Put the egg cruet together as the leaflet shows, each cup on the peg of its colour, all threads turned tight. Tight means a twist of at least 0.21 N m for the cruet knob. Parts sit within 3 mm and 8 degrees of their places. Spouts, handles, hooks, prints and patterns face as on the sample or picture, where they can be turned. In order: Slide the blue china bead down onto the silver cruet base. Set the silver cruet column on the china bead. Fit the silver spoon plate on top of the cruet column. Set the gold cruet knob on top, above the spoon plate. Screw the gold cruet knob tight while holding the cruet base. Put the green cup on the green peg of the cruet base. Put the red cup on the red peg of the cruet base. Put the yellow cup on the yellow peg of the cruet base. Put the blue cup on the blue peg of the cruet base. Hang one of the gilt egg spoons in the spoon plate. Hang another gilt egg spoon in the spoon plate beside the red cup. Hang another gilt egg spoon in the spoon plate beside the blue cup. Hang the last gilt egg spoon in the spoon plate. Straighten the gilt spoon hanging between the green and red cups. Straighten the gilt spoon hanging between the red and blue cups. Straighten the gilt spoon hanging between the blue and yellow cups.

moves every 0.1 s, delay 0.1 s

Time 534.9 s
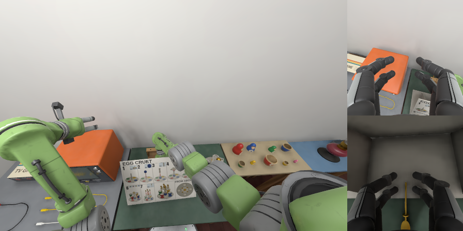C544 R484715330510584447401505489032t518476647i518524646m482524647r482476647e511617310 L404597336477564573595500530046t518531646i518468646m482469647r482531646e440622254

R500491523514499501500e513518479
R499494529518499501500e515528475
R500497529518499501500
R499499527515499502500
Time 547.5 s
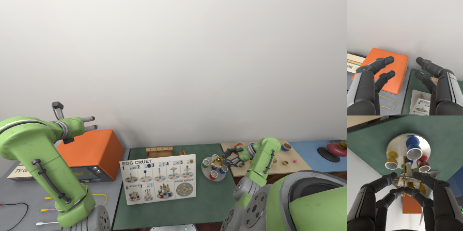C544 R587685340439579508487500401032t518476647i518524646m482505644r482492645e574633278 L404597336477564573595500530046t518531646i518468646m482469647r482531646e439622254

Rm500499500r500503499
Rr500501500
Rt500499500i500501500m500501500r500499500
Rt500498500i500502500r500499500
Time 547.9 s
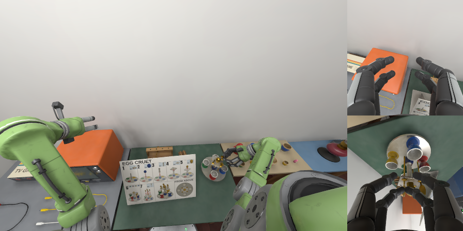C544 R587685340439579508487500401032t518476647i518524646m482506645r482492646e573633278 L404597336477564573595500530046t518531646i518468646m482469647r482531646e439622254

Rt500497500i500503500m500501500r500498500
R499497499500500500500t500497500i500503500m500502500r500498500
R499486499i500503500m500503500r500497500
R499474499t500500499i500501500m500506500r500495500
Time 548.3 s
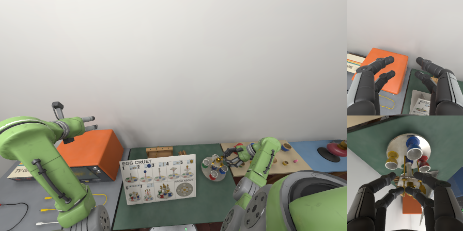C544 R587685340439578508487500401038t518473647i518527647m482508645r482489646e573633278 L404597336477564573595500530046t518531646i518468646m482469647r482531646e439621254

R495465500t500502500i500498500m500511501r500490501
R489461503499501499500t500503500i500497500m500513502r500489501
R476470508494508492500t500503500i500497500m500511501
R463484513488517485500i500498500r500495500
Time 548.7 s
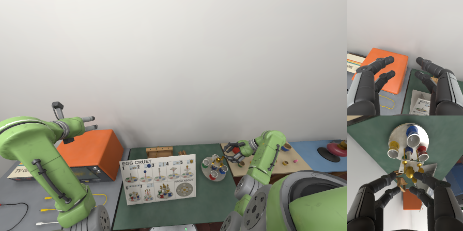C544 R584670341441580509484499401035t518475647i518526646m482519646r482480646e572626278 L404597336477564573595500530046t518531646i518468646m482469647r482531646e439622254

R455496516486524480500m500503500
R452502517488527477500
R450504516490529476500
R448504514493528477500
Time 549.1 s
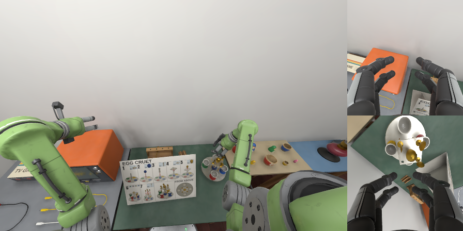C544 R566670348471596508449492414032t518476647i518524646m482523646r482476646e559628274 L404597336477564573595500530046t518531646i518468646m482469647r482531646e439621254

R446503512495520483500
R444503509496511489500
R443501505495504492500
R443499502493500493500
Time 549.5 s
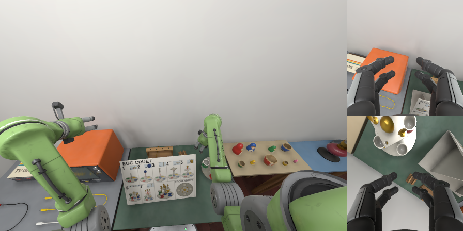C544 R544671353497600504428500430032t518476647i518524646m482523646r482476646e549629275 L404597336477564573595500530046t518531646i518468646m482469647r482531646e439621254

R443498500492499493500
R442498499492499493500
R442498499492500493500
R443499499492500493500
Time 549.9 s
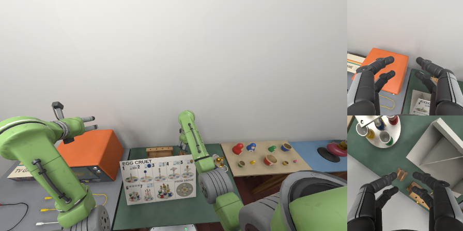C544 R519671353508599492429500430032t518476647i518524646m482523646r482476646e539622284 L404597336477564573595500530046t518531646i518468646m482469647r482531646e439622254

R444504499493499494500
R445511498495502495500
R449520496499514497500
R455529496504528500500e479491510 Le500501501
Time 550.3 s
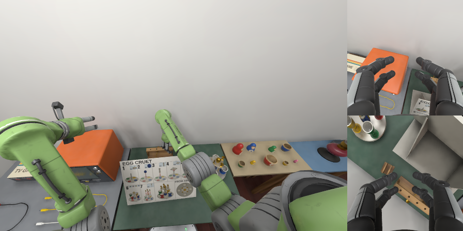C544 R496674353518597483427501432032t518476647i518524646m482523646r482476646e524614295 L404597336477564573595500530046t518531646i518468646m482469647r482531646e440621254

R463537495507539501500e487502504
R469541496507544502500
R475541495506542502500
R479535497505535502500
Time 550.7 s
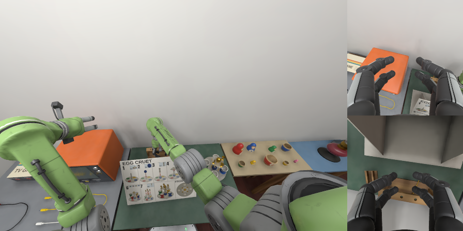C544 R480689351509598483402505481032t518476647i518524646m482523646r482476646e517613298 L404597336477564573595500530046t518531646i518468646m482469647r482531646e440622254

R484527498503524502500
R490519499502514502500
R495511499501507502500
R498506499501504501500
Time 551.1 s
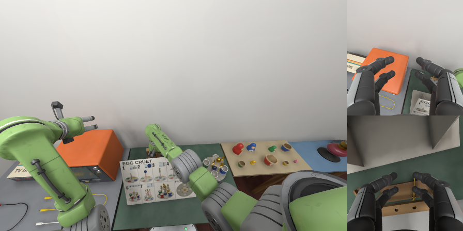C544 R473700350503599484401504512032t518476647i518524646m482523646r482476646e514616299 L404597336477564573595500530046t518531646i518468646m482469647r482531646e440622254

hold
R501501499
hold
hold
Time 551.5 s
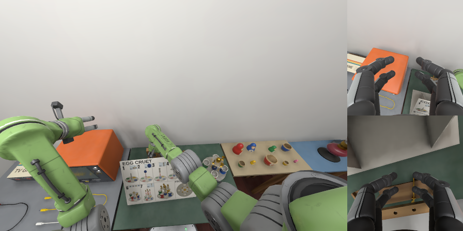C544 R472701350502599485401504514032t518476647i518524646m482523646r482476646e514617299 L404597336477564573595500530046t518531646i518468646m482469647r482531646e439622254

hold
hold
R502499499
R503499499
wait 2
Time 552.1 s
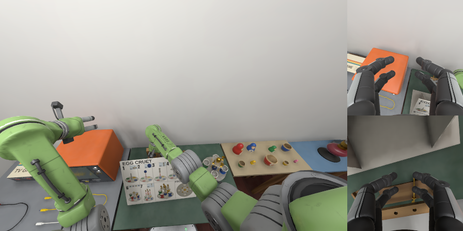C544 R473701350502599485401504514032t518476647i518524646m482523646r482476646e514617299 L404597336477564573595500530046t518531646i518468646m482469647r482531646e440622254

hold
B500500504
B500500515
B500500525
B500500524
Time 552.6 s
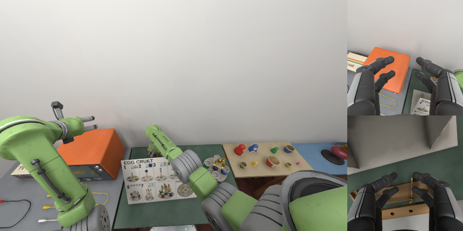C544 R472701350501599485401504514032t518476647i518524646m482523646r482476646e515617299 L404597336477564573595500530046t518531646i518468646m482469647r482531646e439622255

B500500513
hold
hold
R502501500
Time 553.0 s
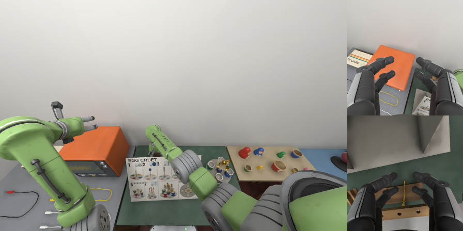C544 R473701350502599485401504514032t518476647i518524646m482523646r482476646e515617299 L404597336477564573595500530046t518531646i518468646m482469647r482531646e440622255

R502508500t500505500i500494500m500496500r500505500e499505503 L502499499
R501516501500499500500i500490500
R501522502500498501500t500505500i500495500m500496500
R501522504500498501500t500505500i500495500m500496500r500505500
